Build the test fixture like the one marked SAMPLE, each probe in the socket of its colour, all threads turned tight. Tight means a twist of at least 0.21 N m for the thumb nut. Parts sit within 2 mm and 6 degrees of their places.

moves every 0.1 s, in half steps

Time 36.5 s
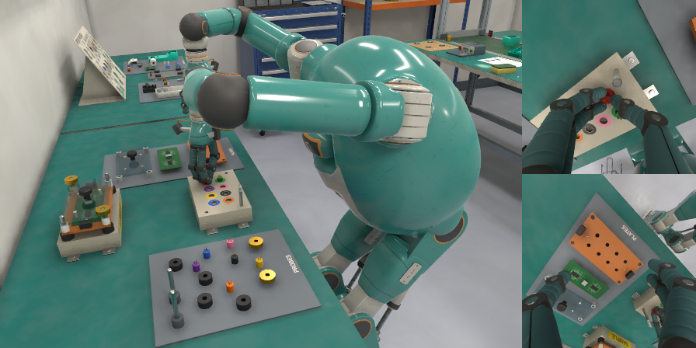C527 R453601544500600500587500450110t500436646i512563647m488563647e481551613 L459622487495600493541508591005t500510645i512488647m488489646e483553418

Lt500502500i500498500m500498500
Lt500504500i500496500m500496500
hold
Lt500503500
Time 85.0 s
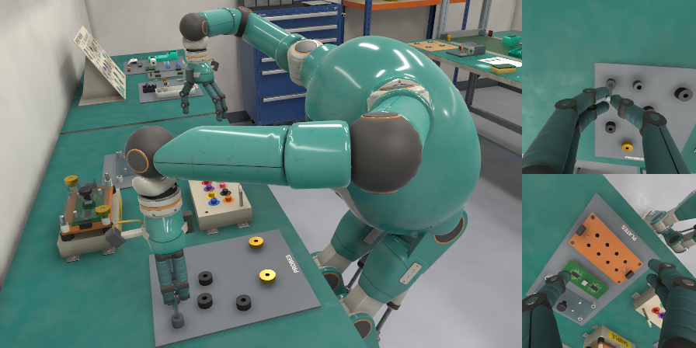C527 R453601544500600500587500450110t500436646i512563647m488563647e481551613 L459616379501600492473508596001t500510646i512491648m488494647e532553363

Lt500494497i500507497m500503498
Lt500493497i500507497
Li500507497
Li500508497
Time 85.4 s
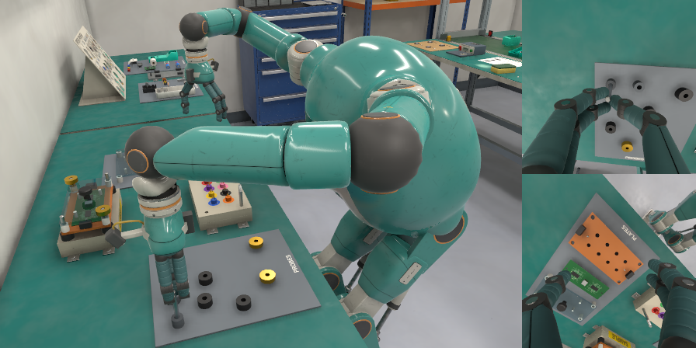C527 R453601544500600500587500450110t500436646i512563647m488563647e481551613 L459616379501600492473508596000t500508645i512492647m488496645e532553363

L500480500
L500450502
L501438522
L502446554500502498500
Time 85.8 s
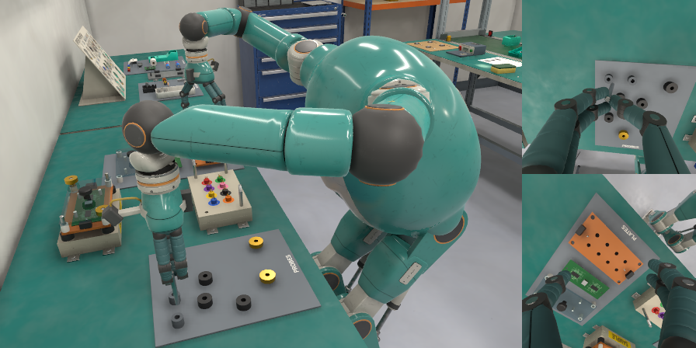C527 R453601544500600500587500450110t500436646i512563647m488563647e481551613 L460606382501600492473508596000t500508645i512492647m488496645e532551363

L504466584e477478515
L505486600498500500500
L505498608
L505502610
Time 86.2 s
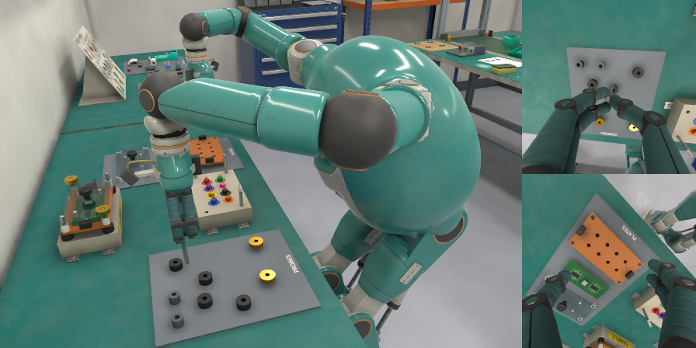C527 R453601544500600500587500450110t500436646i512563647m488563647e481551613 L461604404500600491473509596000t500508645i512492647m488496645e525548367

L505500608500500500500
L507500608498500500500
L507500608e442490543
L505500610e440484551
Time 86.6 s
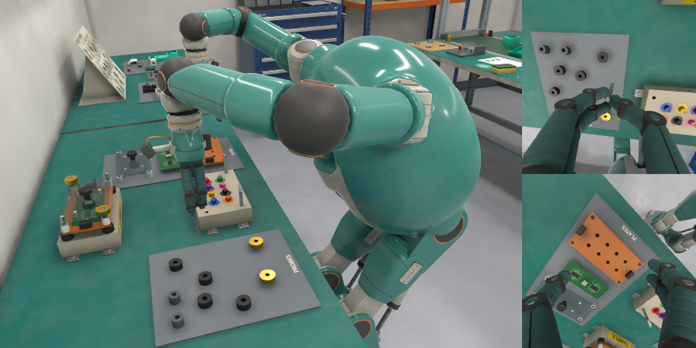C527 R453601544500600500587500450110t500436646i512563647m488563647e481551613 L462604428500599489473510596000t500508645i512492647m488496645e513546375

L505500606500500500500
L505500608498500500500
L504508590
L503518566
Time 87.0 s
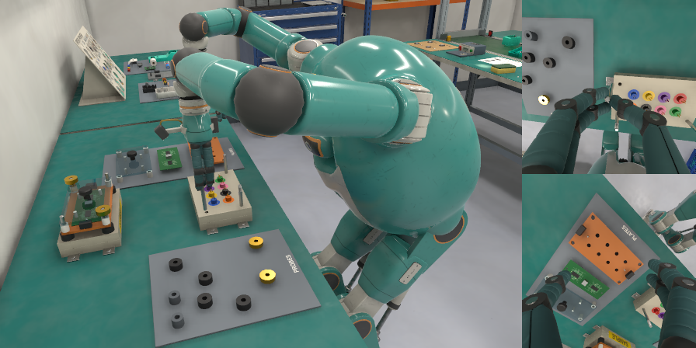C527 R453601544500600500587500450110t500436646i512563647m488563647e481551613 L463605449500599488473512596000t500508645i512492647m488496645e500544388

L502518536
hold
hold
hold
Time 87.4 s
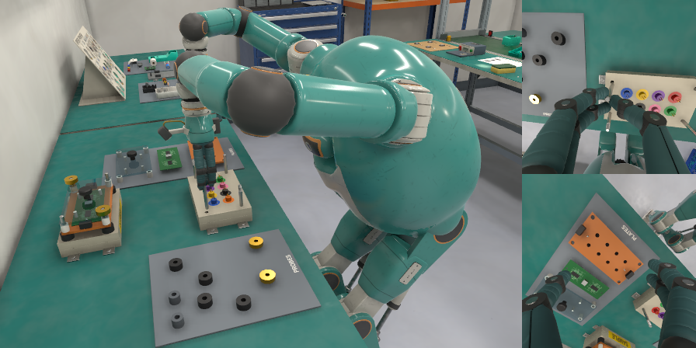C527 R453601544500600500587500450110t500436646i512563647m488563647e481551613 L464607452500599488473511596000t500508645i512492647m488496645e498545391

L500500500
hold
L498504498
L496508496
L496510496
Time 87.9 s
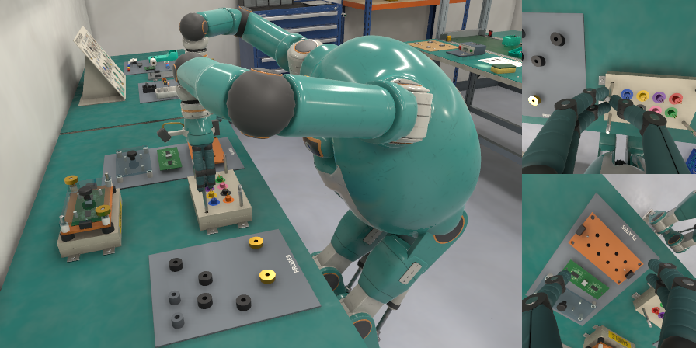C527 R453601544500600500587500450110t500436646i512563647m488563647e481551613 L463608451500599488473511596000t500508645i512492647m488496645e498546391

L498508498
L500506500
L500506500
L500504500
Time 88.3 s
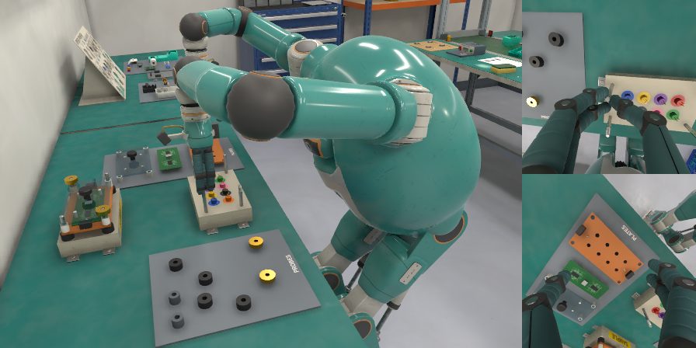C527 R453601544500600500587500450110t500436646i512563647m488563647e481551613 L463609451500599488473511596000t500508645i512492647m488496645e497547391

hold
Lt500496499i500509496
hold
L500502500
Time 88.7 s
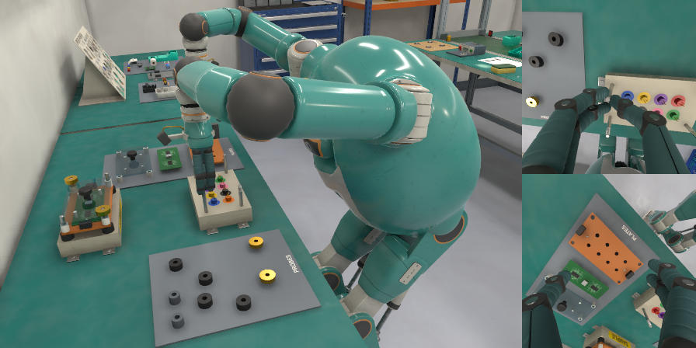C527 R453601544500600500587500450110t500436646i512563647m488563647e481551613 L463609451500599488473511596000t500509645i512492647m488496645e497547391

L502504502496500502500
L502508504494500502500
L502512504496500502500
L502514502496500502500t500497499i500506498
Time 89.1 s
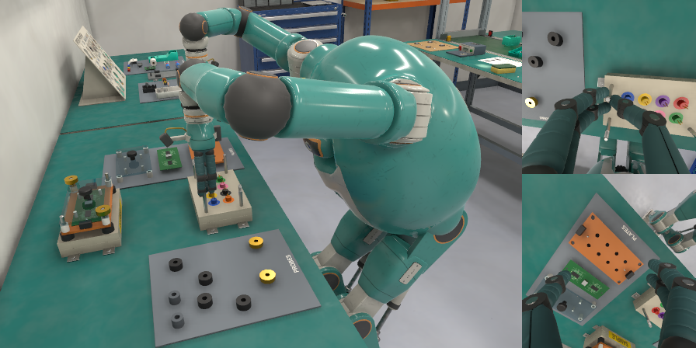C527 R453601544500600500587500450110t500436646i512563647m488563647e481551613 L463611452498599485473514595000t500509645i512492647m488496645e496547392

L500514500t500499500i500502500
L500510500t500501500i500499500m500499500
Lt500502500i500498500m500497500
Lt500504500i500497499m500496500
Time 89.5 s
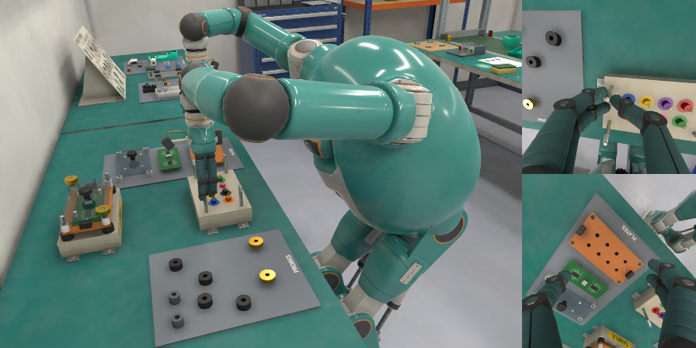C527 R453601544500600500587500450110t500436646i512563647m488563647e481551613 L463613452498599485473514595001t500511646i512490648m488495645e496548392

Lt500505499i500495499m500494500
Lt500506500i500494499m500492501
Lt500504500i500496500m500493501
L500486498m500495501
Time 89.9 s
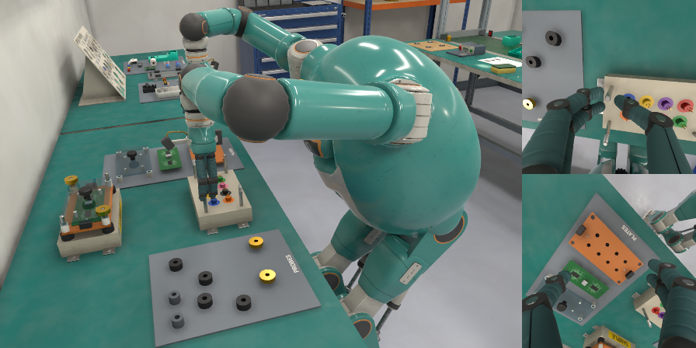C527 R453601544500600500587500450110t500436646i512563647m488563647e481551613 L463613452498599485473514595014t500516645i512485647m488487646e496548392

L498462498m500497501
L493450482502500500500t500508500i500492500m500491501e518474489
L484454455504500500500m500491501e531480471
L477468429506500500500m500493500e540492456
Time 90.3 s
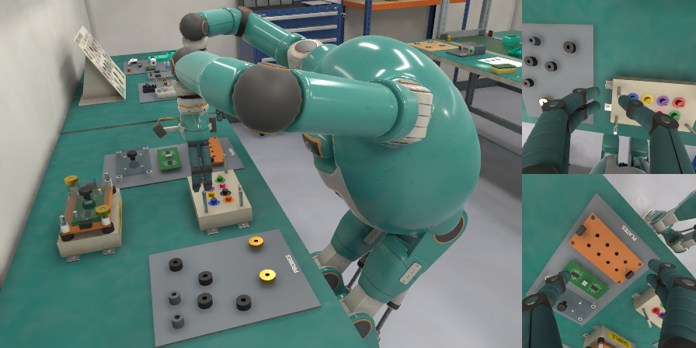C527 R453601544500600500587500450110t500436646i512563647m488563647e481551613 L461603445498599487473512595027t500523646i512479647m488479647e500544389

L470488415508500498500
L468498409508500498500
L468500407506500500500m500499500
L470508413506500500500
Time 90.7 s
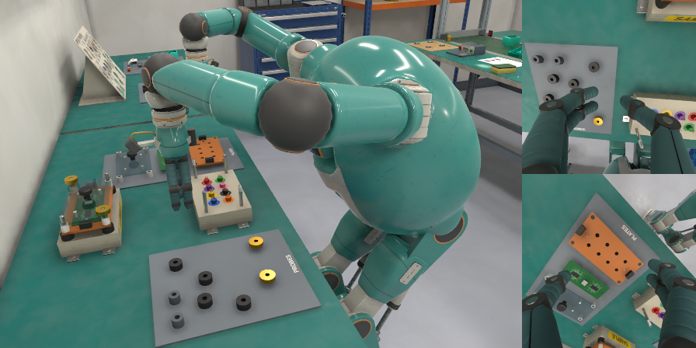C527 R453601544500600500587500450110t500436646i512563647m488563647e481551613 L454602426499600492473507596031t500524645i512477647m488477647e508546379

L472522421506500500500
L479546441504500500500
L491574468502500500500e505526488
L498582490
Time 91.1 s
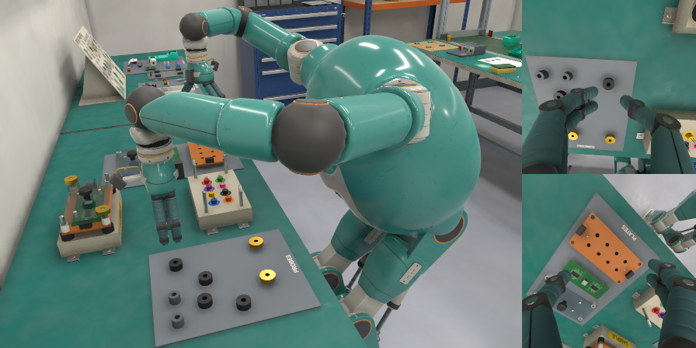C527 R453601544500600500587500450110t500436646i512563647m488563647e481551613 L450614415500600495473505596031t500524645i512477647m488477647e512552374

L500570498
L502548500
hold
hold
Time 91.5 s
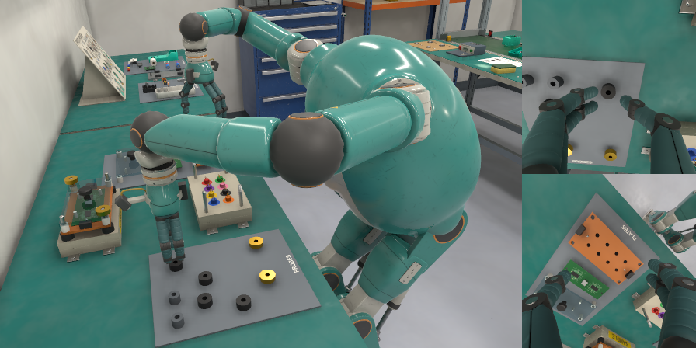C527 R453601544500600500587500450110t500436646i512563647m488563647e481550613 L451623415500600495473505596031t500524645i512477647m488477647e512556374

hold
L500500500
L500504500
L500516500
L500528498
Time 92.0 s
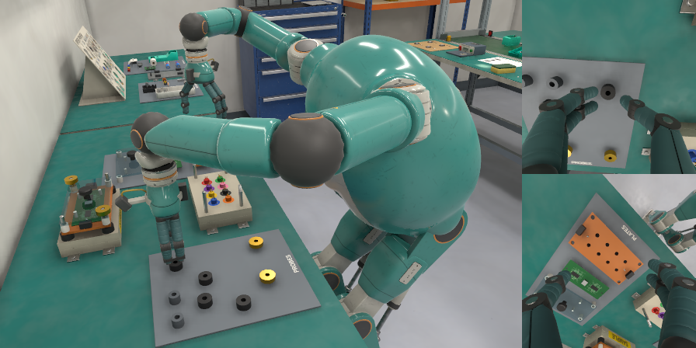C527 R453601544500600500587500450110t500436646i512563647m488563647e481550613 L451624415500600495473505596031t500524645i512477647m488477647e511557373

L500532498
L500526500t500496500i500505500m500504500
L500514500t500495500i500506500m500505500
L500506500t500495500m500505500
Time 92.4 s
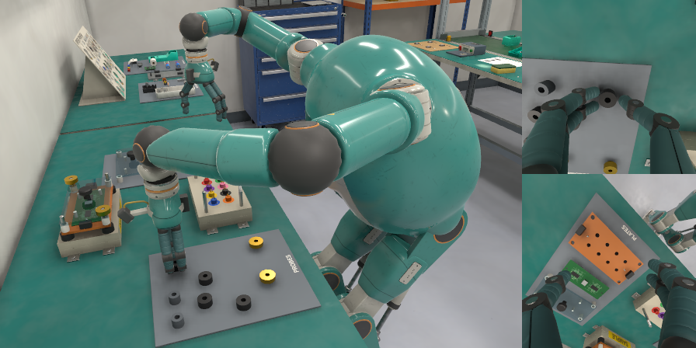C527 R453601544500600500587500450110t500436646i512563647m488563647e481550613 L450629415500600495473505596025t500522645i512480647m488479647e511559373

Lt500495500i500506500m500505500
Lt500495500i500506500m500505500
Lt500500499i500501500m500502500
Lt500497499i500503499m500502499
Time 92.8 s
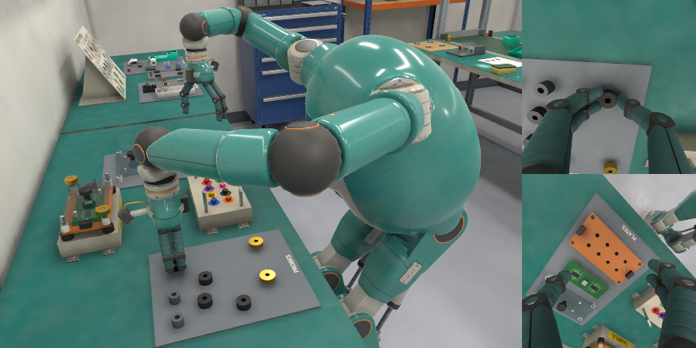C527 R453601544500600500587500450110t500436646i512563647m488563647e481550613 L450629415500600495473505596019t500519646i512484648m488482647e511559373

L500496500t500493497i500505497m500504498
L500472502
L500442506t500492497i500505498m500505498
L503422520t500493498
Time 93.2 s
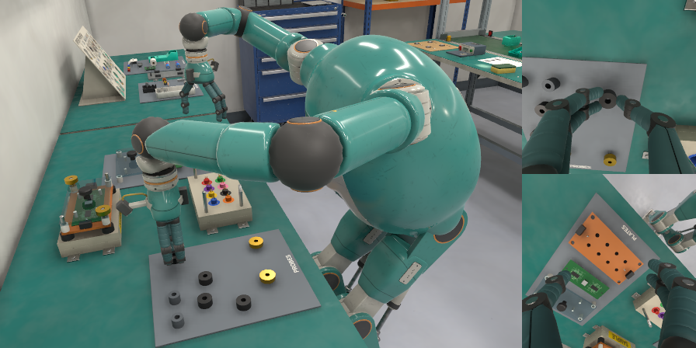C527 R453601544500600500587500450110t500436646i512563647m488563647e481550613 L451623415500600495473505596018t500518645i512484646m488483646e511557373

L508414538
L513424557502496500500e489458521
L515440573502490500500
L520458585500486498500
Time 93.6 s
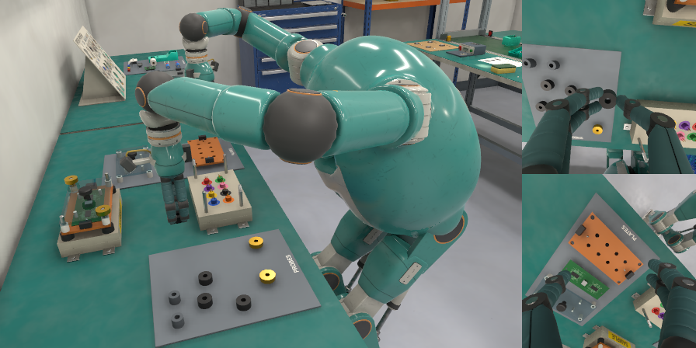C527 R453601544500600500587500450110t500436646i512563647m488563647e481551613 L453607427499600496470504595018t500518645i512484646m488483646e509549378

L520472595500486498500
L520486597500486500500
L522496597500488500500
L523500599500488500500
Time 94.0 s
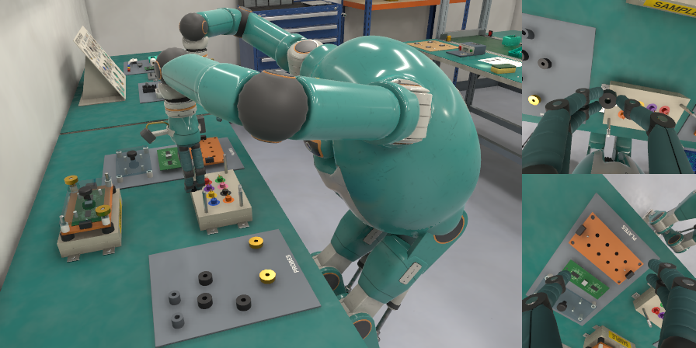C527 R453601544500600500587500450110t500436646i512563647m488563647e481551613 L458603448500600496460504592018t500518645i512484646m488483646e500545388

L523500599500488500500e459486562
L523500599502488500500e463482566
L523500599502488500500
L522500597500488500500
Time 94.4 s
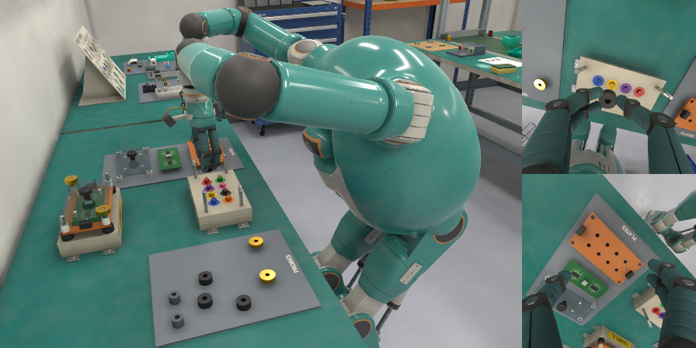C527 R453601544500600500587500450110t500436646i512563647m488563647e481551613 L463603470500600496452504588018t500518645i512484646m488483646e492542402

L520500597500486500500
L520504597502486500500
L520506595502486500500
L515512573
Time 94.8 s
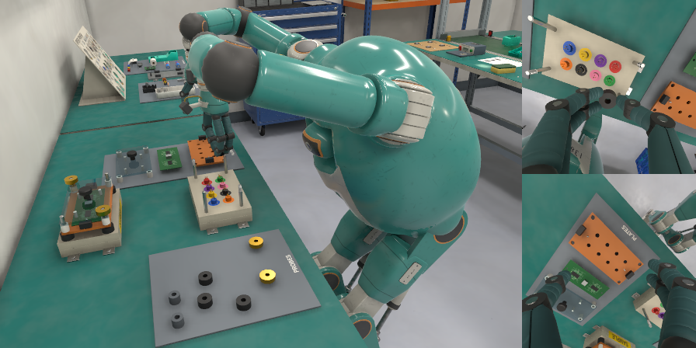C527 R453601544500600500587500450110t500436646i512563647m488563647e481551613 L468604491500600496443503582018t500518645i512484646m488483646e486541420

L512516551
L505512524
L500504506
hold
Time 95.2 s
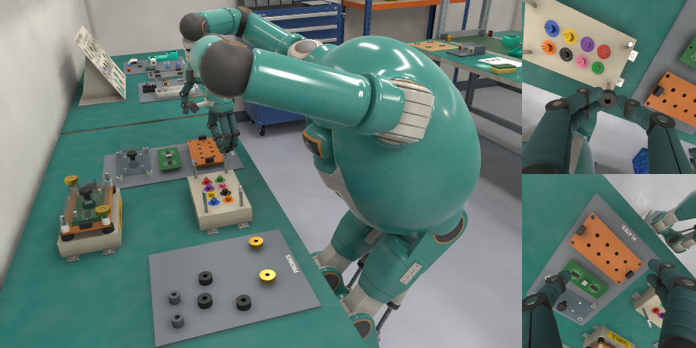C527 R453601544500600500587500450110t500436646i512563647m488563647e481551613 L470607498500600496442503582018t500518645i512484646m488483646e484542426

hold
hold
L500504500
L500510498
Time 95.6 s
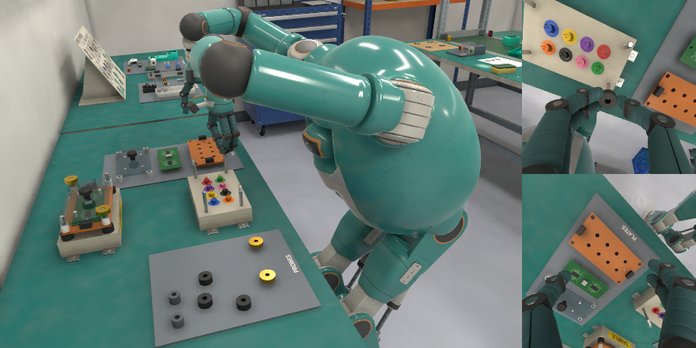C527 R453601544500600500587500450110t500436646i512563647m488563647e481551613 L470607498500600497442503582018t500518645i512484646m488483646e484543426

L500512498
L500510498
L500508500
L500506500
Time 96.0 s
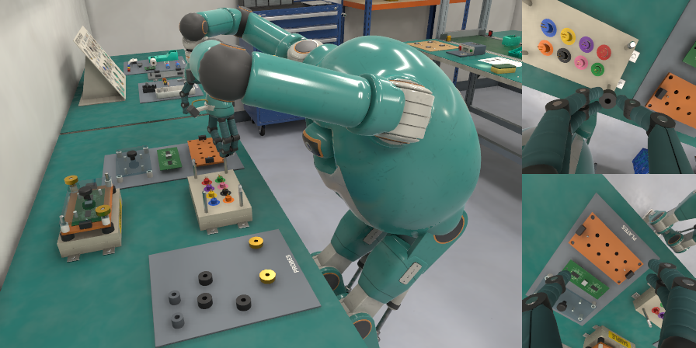C527 R453601544500600500587500450110t500436646i512563647m488563647e481551613 L470609498500600497442503582018t500518645i512484646m488483646e484544426

L500504500
hold
hold
hold
L500516500
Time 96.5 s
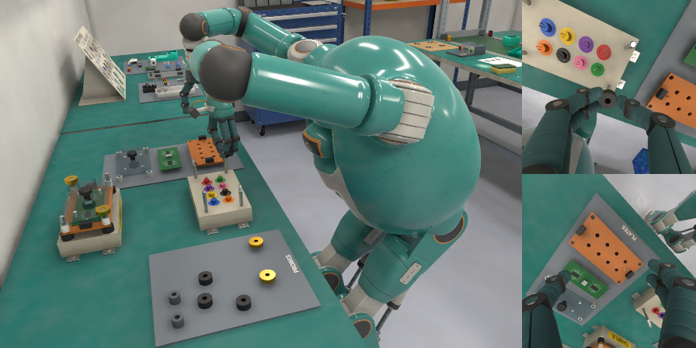C527 R453601544500600500587500450110t500436646i512563647m488563647e481551613 L470610498500600497442503582018t500518645i512484646m488483646e484544426

L500532500500498498500
L502546500
L502552500500500500500t500495498i500503499m500504499
L500542500t500498500i500501500m500501500
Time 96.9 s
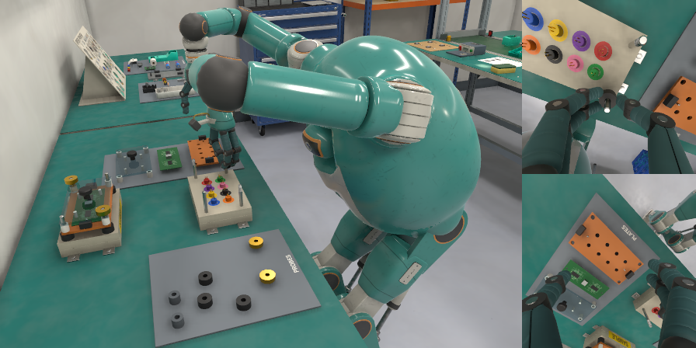C527 R453601544500600500587500450110t500436646i512563647m488563647e481551613 L470619498501600497442503581018t500518645i512484646m488483646e482549426

L500526500t500501500i500499500m500499500e498504506
Lt500502500i500498500m500498500e500498502
Lt500503500i500497500m500497500
Lt500504500i500496500m500496500
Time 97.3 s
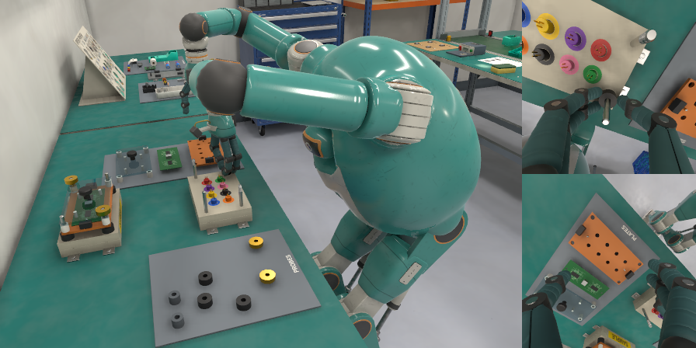C527 R453601544500600500587500450110t500436646i512563647m488563647e481551613 L470622498501600497442503581022t500520646i512482647m488481647e482550426

Lt500504500i500495500m500496500
hold
L500482500
L500454500
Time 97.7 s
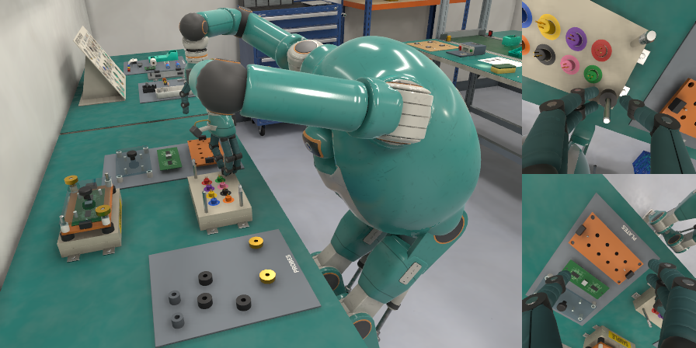C527 R453601544500600500587500450110t500436646i512563647m488563647e481551613 L470620498501600497442503581030t500524646i512477647m488477647e482549426

L500428494
L499412484500502500500
L498428458500504500500
L497464426500508500500
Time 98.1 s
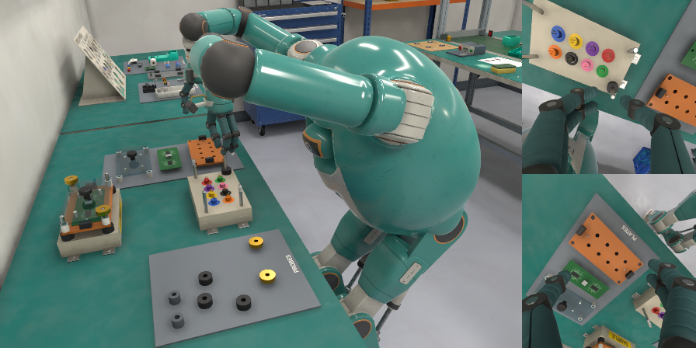C527 R453601544500600500587500450110t500436646i512563647m488563647e481551613 L470604493500600497443503582030t500524646i512477647m488477647e485541421

L498492404500510498500
L497500396500512498500e534502408
L497502396500512500500
L497500398498510500500
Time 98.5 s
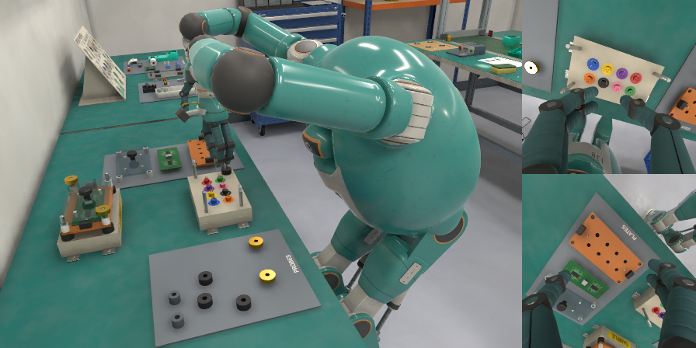C527 R453601544500600500587500450110t500436646i512563647m488563647e481551613 L469603471500600497450503587030t500524646i512477647m488477647e492542401

L497500398498510500500
L497500398500512500500
L497500398500512500500
L497500398498510500500e559504437
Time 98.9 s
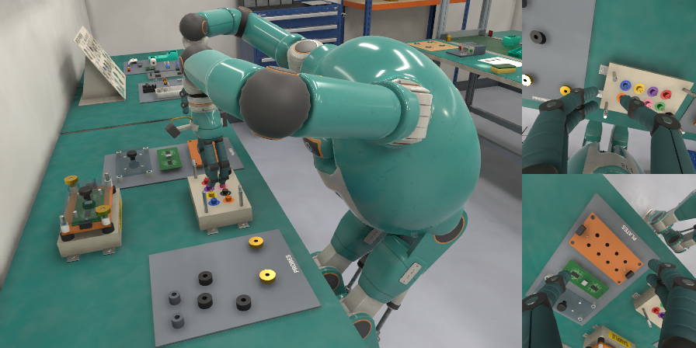C527 R453601544500600500587500450110t500436646i512563647m488563647e481551613 L468603449500600497458503591030t500524646i512477647m488477647e504545384

L495500398498510500500e561502443
L495500398498512500500
L495502398500512500500
L497500398500510500500
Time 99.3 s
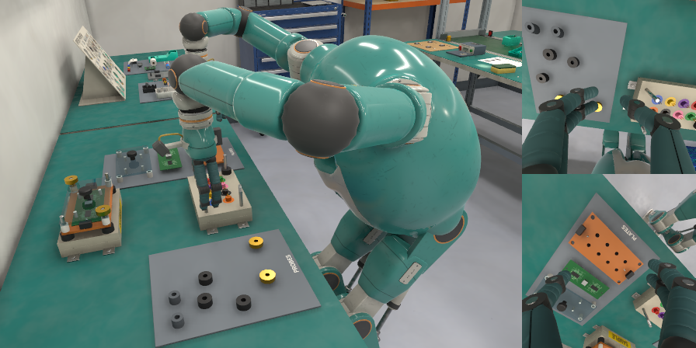C527 R453601544500600500587500450110t500436646i512563647m488563647e481551613 L467603426500600496465504594030t500524646i512477647m488477647e517546372

L497504400498510500500
L496510402498512500500
L497538426e535512480
L498574460500504500500e517518487
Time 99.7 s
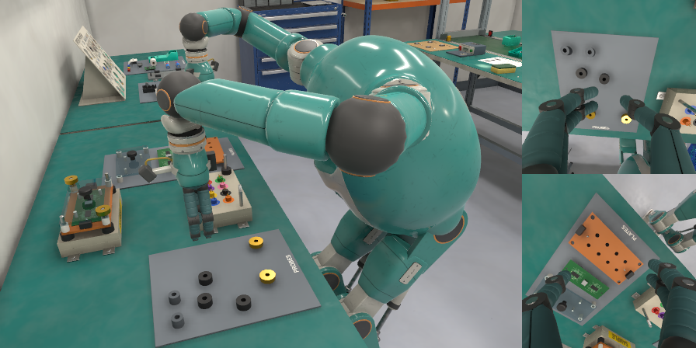C527 R453601544500600500587500450110t500436646i512563647m488563647e481551613 L466607406500600496472504596030t500524646i512477647m488477647e528549365

L499586486
L500572498
L502548500
L502520500
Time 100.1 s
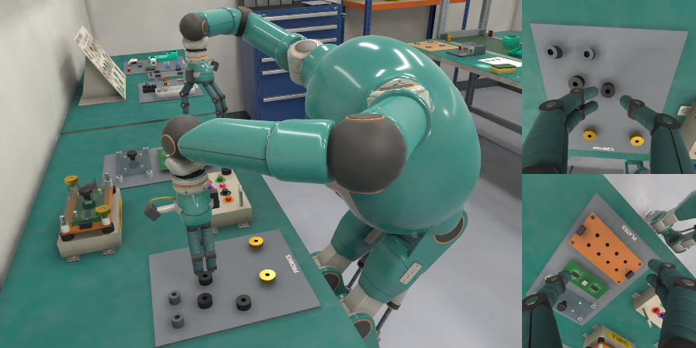C527 R453601544500600500587500450110t500436646i512563647m488563647e481551613 L466622404500600496473504596030t500524646i512477647m488477647e528554364

hold
hold
L500516500
L500530498
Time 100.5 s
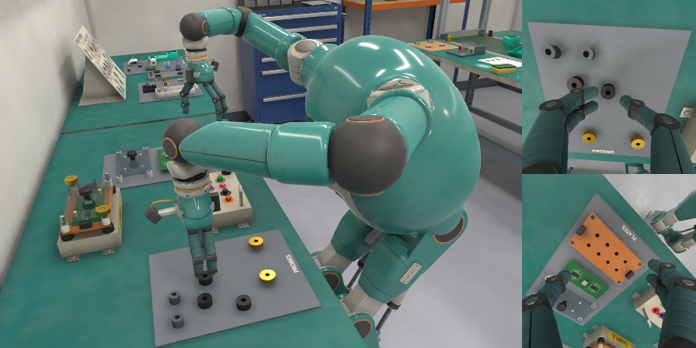C527 R453601544500600500587500450110t500436646i512563647m488563647e481551613 L466624404500600495473504596030t500524646i512477647m488477647e528555364

L500532498
L500524500t500496500i500504500m500504500
L500514500t500495500i500505500m500505500
L500506500t500495500i500505500m500505500
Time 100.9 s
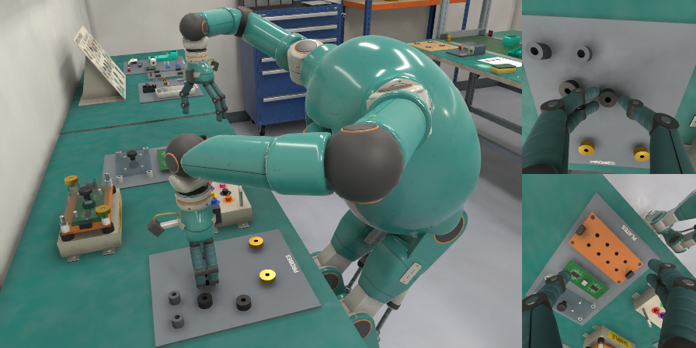C527 R453601544500600500587500450110t500436646i512563647m488563647e481551613 L466629404500600496473504596025t500521646i512480647m488479647e527557364

L500502500t500495500i500505500m500505500
Lt500495500i500505500m500505500
Lt500499500i500501500m500501500
Lt500496499i500503499m500503499
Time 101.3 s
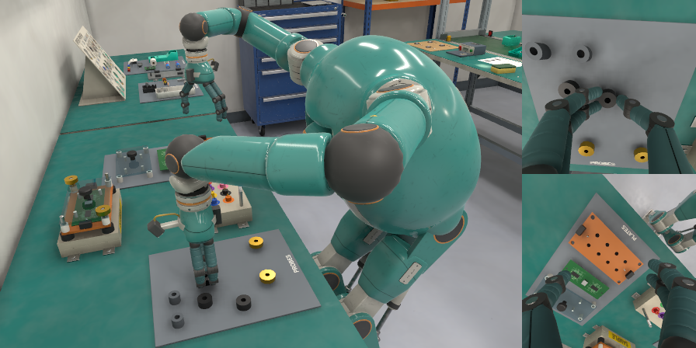C527 R453601544500600500587500450110t500436646i512563647m488563647e481551613 L466630404500600496473504596019t500519646i512482647m488482647e527557364

L500496500t500493497i500505498m500505498
L498470502
L496440508t500492497i500506498m500506498
L495420522
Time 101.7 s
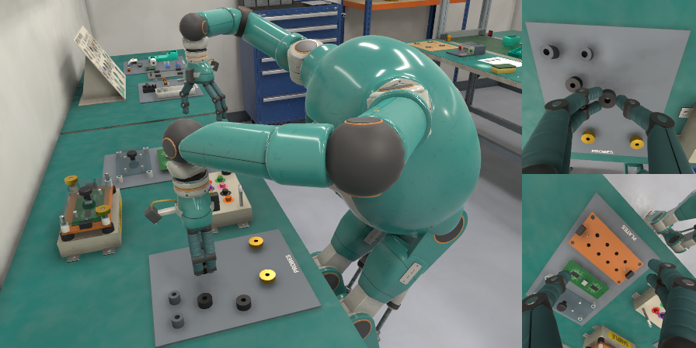C527 R453601544500600500587500450110t500436646i512563647m488563647e481551613 L466621405500600496473504596018t500518645i512483647m488483647e527555364

L492412540e483462517
L489422563498506500500e465464526
L486440579498512500500
L484460593500514500500
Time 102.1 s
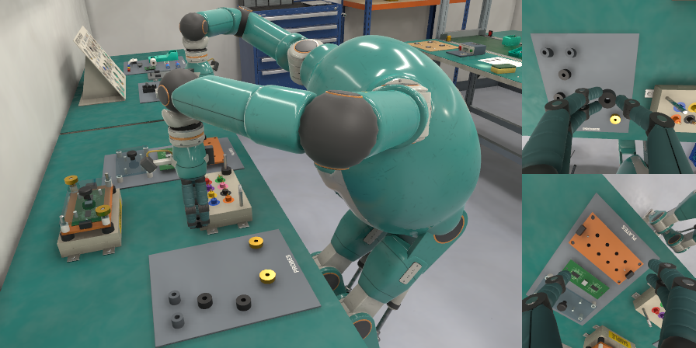C527 R453601544500600500587500450110t500436646i512563647m488563647e481551613 L463605420499600495478505598018t500518645i512483647m488483647e520548370

L483478599502514500500
L481490603500512500500
L481496603500512500500e431490563
L481500605500512500500
